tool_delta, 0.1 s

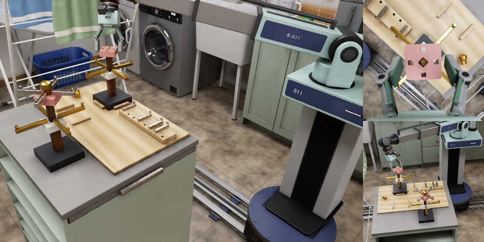R -248 410 1124, -1 90 -44, -100 0 2, 70. Base. Camera 635, 2 53 85, 100 -4 0

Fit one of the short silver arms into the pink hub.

R497500491
